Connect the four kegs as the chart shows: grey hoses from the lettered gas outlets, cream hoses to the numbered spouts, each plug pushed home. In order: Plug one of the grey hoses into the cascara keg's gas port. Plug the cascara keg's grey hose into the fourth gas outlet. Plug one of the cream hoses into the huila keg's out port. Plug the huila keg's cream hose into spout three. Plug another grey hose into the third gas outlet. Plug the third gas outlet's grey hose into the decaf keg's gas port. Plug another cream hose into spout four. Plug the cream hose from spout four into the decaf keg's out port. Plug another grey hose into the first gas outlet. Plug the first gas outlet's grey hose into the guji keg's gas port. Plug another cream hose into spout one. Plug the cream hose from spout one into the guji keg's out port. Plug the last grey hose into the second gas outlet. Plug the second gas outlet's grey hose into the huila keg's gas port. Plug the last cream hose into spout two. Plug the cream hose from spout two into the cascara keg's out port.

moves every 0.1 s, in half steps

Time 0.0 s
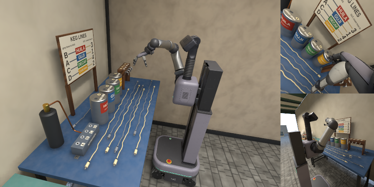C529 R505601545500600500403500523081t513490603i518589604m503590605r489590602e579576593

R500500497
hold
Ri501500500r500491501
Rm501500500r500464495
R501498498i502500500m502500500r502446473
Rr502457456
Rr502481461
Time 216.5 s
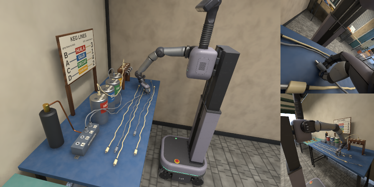C529 R527682580508600504573497431019t513524604i520555606m505555605r492534555e549583582

R504496498t499503501i500494500m500496501
Rt500505500i500494500m500495500
Rt500507500i499494500m500494500
Rt500502499i499499499m500494499
Rm500494500
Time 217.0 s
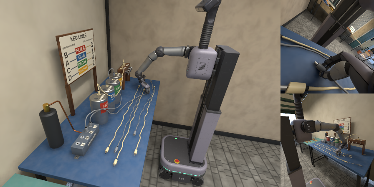C529 R527682579509600504573496431012t512525605i520550606m505548606r492534555e549582582

Rt500505499i500496499m500499500
Rt501512497i499493498m500498498r500500499
Rt502518495i499490498m500496497r500500497
Rt502521493i498489497m499493496
Ri498489496
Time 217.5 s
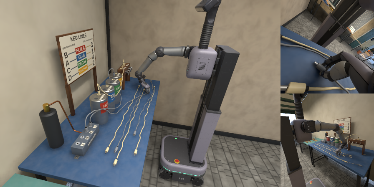C529 R527682580509600504573496431009t512527605i521549606m505548605r492534553e549582582

Rr500500498
Rr500500498
Rm500492496r500500498
hold
Rr500500498
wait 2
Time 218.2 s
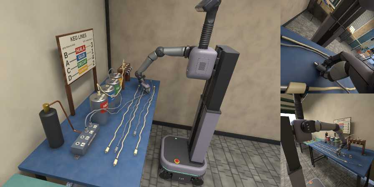C529 R527682580509600504573496431009t511527605i521549606m505548605r492534548e549582582

Rr500501498
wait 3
Rr499501499
hold
hold
R501494498
R501486498
R499472494500502503500
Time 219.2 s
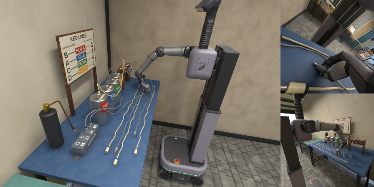C529 R527681580509600504573496431009t511527605i521549606m505548605r491536546e549582582

R500458487500504507500
R498438473497508513500
R497420458495512519500e510390507
R495404441494516528500
R495394428493520532500
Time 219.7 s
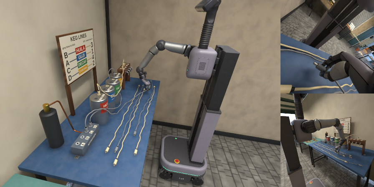C529 R526670574500600502569502427009t511527605i521548606m505548605r491536546e549566584

R494390420492522537500
R493388417491524538500
R493388417491524538500
R492388415491524538500
R482392418491524538500
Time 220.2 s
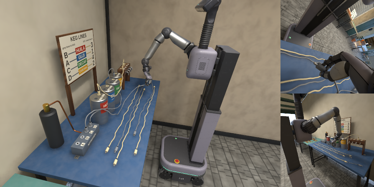C529 R523649559475597499555514417009t511527605i521548606m505548605r491536546e559542587

R470400421491526541500e555428507
R449410428490528543500e544450509
R430420434489532544500e531470512
R414426439487534546500e518490519
R404430441487536546500e507506520
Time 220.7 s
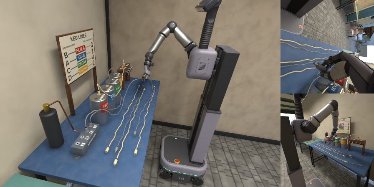C529 R512631546448586502533521408009t511527605i521548606m505548605r491536546e567532588

R398432442489536547500
R395434442488536549500
R394434441488536549500
R394434441488536549500
R394434441488536549500
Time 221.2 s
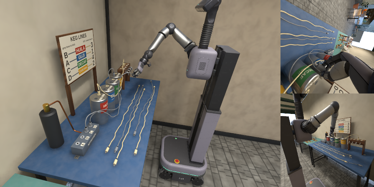C529 R490618536426566512503520402009t511527605i521548606m505548605r491536546e565536590

R395436442488536549500
R393442448487534546500
R390448459489532544500
R387458476490530540500e453566469
R385468492490526535500
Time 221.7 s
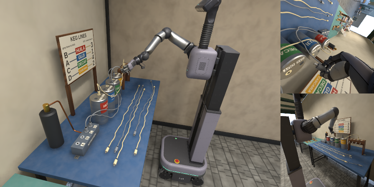C529 R469607528414544526476511404009t510527605i521548606m505548605r491536546e556545584

R386478503491524531500
R393482511492520530500
R411488510495516524500
R435492508497512518500
R462494504
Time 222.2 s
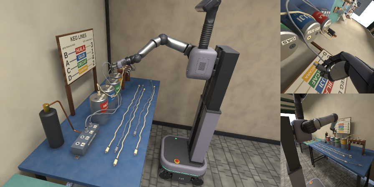C529 R450603531412530537462501408009t510527605i521548606m505548605r491536546e550556578

R482496501
hold
R498500499500500503500
R501498498
hold
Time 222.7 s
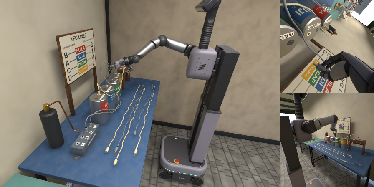C529 R447602531412528538461500408009t510527605i521548606m505548605r491536546e549558577

hold
hold
hold
R504524498495502509500e495542514
R504550498493502520500e491582521
R507582498487504530500
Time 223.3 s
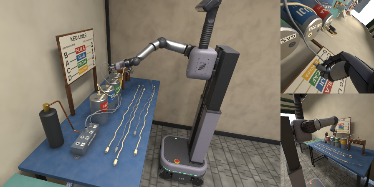C529 R447606531411524538460496408009t510527605i521548606m505548605r491536546e548563579

R507596498484504538500
R510598497484504541500
R512590494485504536500
R512566494489502527500
R509544495
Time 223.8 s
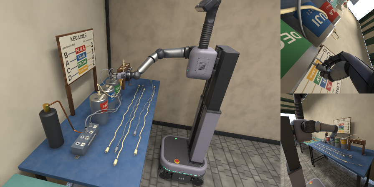C529 R448623531408507539460479411009t510527605i521548606m505548605r491536546e548585578

R505526496
R504518498
R501514498
R501512498
R501512498
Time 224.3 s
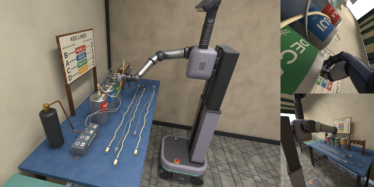C529 R448626531408505539461477411009t510527605i521548606m505548605r491536546e548589576

R502510497
hold
hold
hold
R500516503502500497500t505520493i497490496m500491496
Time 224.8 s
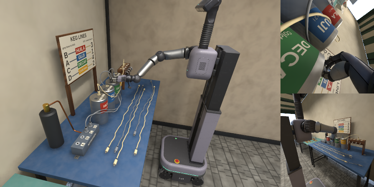C529 R449627530408505539461477411009t509527605i521548606m505548605r491536546e548590575

R501524506505500496500t505521492i497489496
R502532507506500495500e504518501
R502534507506500495500
R501536508506500495500
R501536508
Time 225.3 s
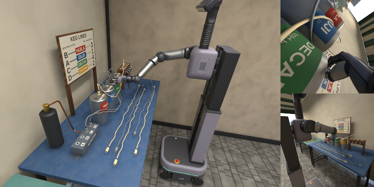C529 R449629531408503539461480410008t508529604i521550606m505550606r491536546e548592575

R501536508
R501532508
R504530508502500494500
R504530508
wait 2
R500512500498500496500
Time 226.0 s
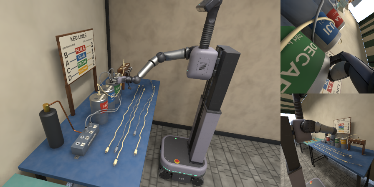C529 R449630531408503539461481410008t508531604i521552607m504552607r491536546e548592575

R500498493495500496500
R499492492492500497500
R500488493494500498500t504514496i498489497m500490496
Rt501505499i499497499m500497499
R502490497t499501499i500502500m499502500
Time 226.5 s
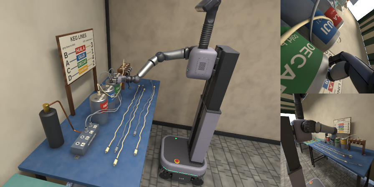C529 R448629531408506539461478411009t509529604i521550607m505550607r491536546e548591575

Rt499500499i500504500m499504500
Rt499499499i500505500m499505500
Rt500497500i499505500m500505500
Rt502492500i499507499m500506499r500499504
Rt503493500i499504499m501503499r501498506
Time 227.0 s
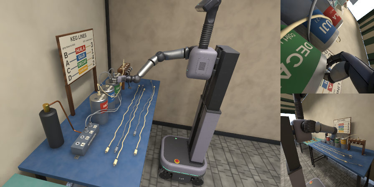C529 R449628530408505539461478411020t509525604i520557606m504557606r491535547e548591575

Rt503496500i500501499r501498507
hold
R504500498i500499500r500500503
R512500494t501501501
R523498490m500499500
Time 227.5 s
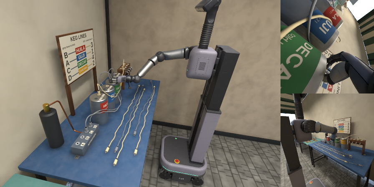C529 R449628530408506539461478411025t512521604i520558606m505558606r492534555e548591575

R539488485r500500501
R554474479
R566454473e507470540
R573436470
R569432472
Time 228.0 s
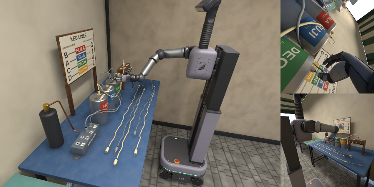C529 R458623526408506539461478411024t512521605i520558606m505557606r492534556e549587581

R558440477
R539458485
hold
hold
hold
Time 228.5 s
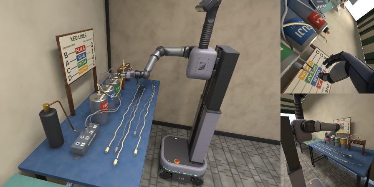C529 R466615523408506539461478411024t512521605i520558606m505557606r492534556e549582584

hold
hold
R507498510495500494500t501504499i500498499m500498499
R514498528488498486500t501509498i499495499m500495498r500500499
R526496558478498470500t500503499i500498499m500498499r500500499e532480573
R536494588467498457500t500507498i499497499m500497499r500500498
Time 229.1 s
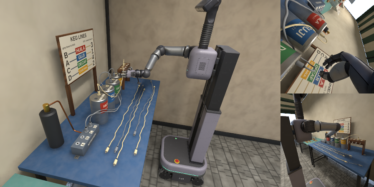C529 R467615527408513538460476412015t513527604i520555605m505554604r492534555e551580589

R548492612459496446500t500496501i500501501m500501501r500500501
R554490627454496439500t500496501r500500501
R557490632450496437500e606446622
R558492635450496434500e612444607
R558492635449498435500
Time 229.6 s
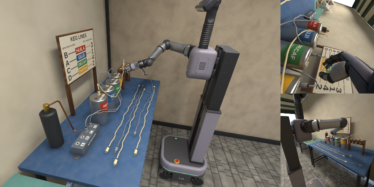C529 R478616550421556526451468419019t513524604i520556606m505555605r492534555e568571611

R555492635450502437500
R553490631453516443500
R550490629458532450500
R548492625464550458500
R546496624472562461500e561438509
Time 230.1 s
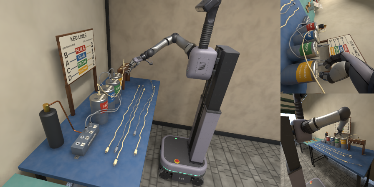C529 R489616574448585510431465437019t513524604i520556606m505555605r492534555e586556620

R546498624476570462500e555448504
R546500624481574463500
R546500624482576464500
R545500623484576462500e535458494
R544500617484574465500e526468495
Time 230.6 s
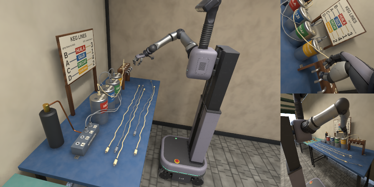C529 R499616597476596513404478481019t513524604i520556606m505555605r492534555e596548620

R540500612486568466500e521476496
R535500590488556473500
R526500568491542478500
R515500539495526486500
R508498519
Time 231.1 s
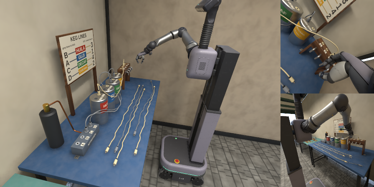C529 R507617614497600509402495517019t513524604i520556606m505555605r492534555e599544620

hold
R502498501
hold
hold
R501514498
R501532498
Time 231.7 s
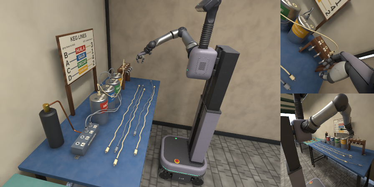C529 R507617615498600509402497519019t513524604i520556606m505555605r492534555e598544619

R500564500
R502592501500502500500
R502618501
R502634501
R502644501e456582511
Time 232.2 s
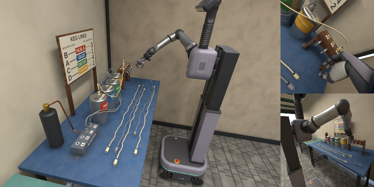C529 R507634616499600509402497520019t513524604i520556606m505555605r492534555e592551620

R503646502500502500500e457594510
R504642501
R506632502
R504606501
R503578500
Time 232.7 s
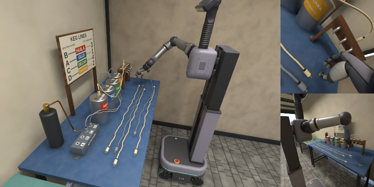C529 R507661616499600509402497521019t513524604i520556606m505555605r492534555e584567621

R501546498
hold
R501508498
hold
hold
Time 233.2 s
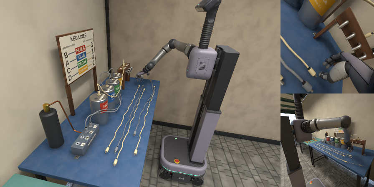C529 R507667616499600509402497521019t513524604i520556606m505555605r492534555e583571621

hold
R501510498
R501524498
R501546498
R500562500
R501564498
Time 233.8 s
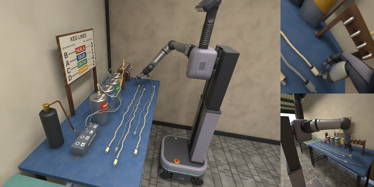C529 R507673616499600509402497521019t513524604i520556606m505555605r492534555e581575620

R501558498
R500544497
R501534498
R501524498
R501518498
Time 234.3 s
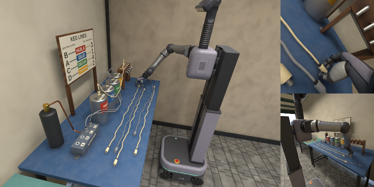C529 R507682617499600509402497521019t513524604i520556606m505555605r492534555e578582618

hold
hold
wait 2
R501504498i501499500
R501498498t500504501i500495500m500496500
Rt500504500i500494500m500495500
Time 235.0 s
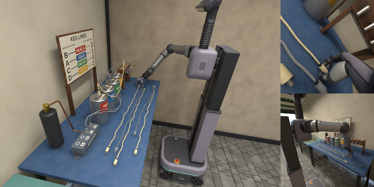C529 R507682616499600509402497521018t512524604i520554606m505554605r492534555e578582618

Rt500505500i500494500m500495500
R500498500i500494500m500495500
Rt501506499i500497499m500498499
Rt502514495i499494497m500495497r500500498
Rt503521492i498491496m499493496
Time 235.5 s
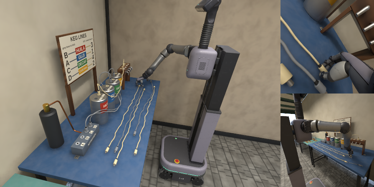C529 R507682616499600509402497521012t512525605i520550606m505550605r492534555e578582618

Rt502522492m499492496r500500497
Ri498490496m499491496
Rt502520493i498489496r500500498
Rr500500498
Rr500500498
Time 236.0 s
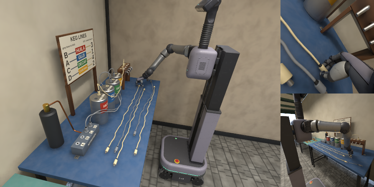C529 R507682617499600509402497521011t512527604i520550605m504550605r492534551e578582618

hold
Rr500500498
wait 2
R501494498r500501498
R504490498
R511482496
R520474493500504500500
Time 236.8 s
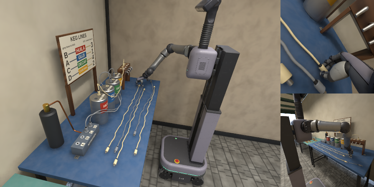C529 R508681616499600509402497521011t512527604i520550605m504550605r492535547e579581619

R536470490500512500500r500501500e540482523
R554470486500520500500
R571478479498528499500
R583490478500532497500
R580504478500530497500
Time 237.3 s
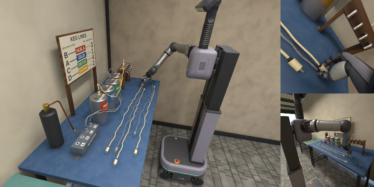C529 R518676614500600509406497534011t512527604i520550605m504550605r492536547e587579623

R569516482500526497500
R548524487500518500500
R527526491
R513522493500504500500
R505516496
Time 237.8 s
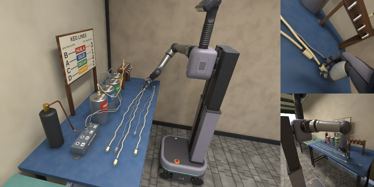C529 R527680611502600509411498545011t512527604i520550605m504550605r492536547e590581624

hold
hold
hold
hold
Rt502518493i498490496
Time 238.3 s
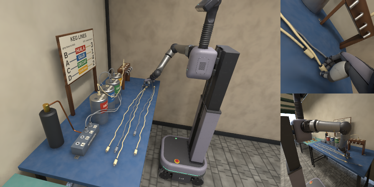C529 R527681611502600508411498545011t512527604i520550605m504550605r492536547e590582624

Rt501508498i499496499m500496499
Rt500499500i500501500m500501500
Rt500499500i500502500m500502500
Rt500498500i500503500m500503500
Rt500497500i500504500m500504500
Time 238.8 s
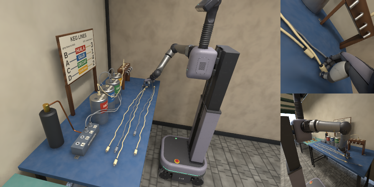C529 R527681611502600508411498545015t512525605i520552605m504553605r492536547e590582624

Rt500497500
Ri500503500r500499503
Rt501499500r500499504
R500490497t501500500m501501500r500498505
R500480497r500499505
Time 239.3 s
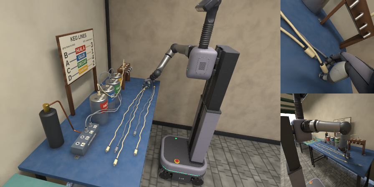C529 R527681611502600508411498545022t512522605i520556606m505556605r492534551e590581624

R501460498
R501442498
R501434498r500500501e539476515
R501442498
R501460498r500500501
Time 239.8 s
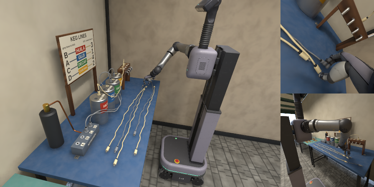C529 R527672611502600509411498545022t512522605i520556606m505556605r492534555e595577626

R500476497
hold
hold
hold
R501494498502492501500t500501500i500499500m500499500
